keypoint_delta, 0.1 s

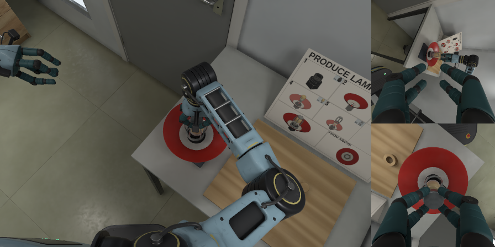R 30 784 352, 1 100 -2, -100 1 8, 13, tips 20 -13 130, 19 16 130, -19 17 130, -19 -15 130. L -368 646 436, 86 51 -3, 51 -86 0, 26, tips 18 21 131, 19 -21 131, -19 -21 131, -19 21 131. Base. Camera 981, 0 92 40, 100 1 0

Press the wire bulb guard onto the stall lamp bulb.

R500501500488500502513499500t498518492i502472486m502469483r502528485 L500500500498504500502496500t500500500i500501500m500500500r500500500 B500500500
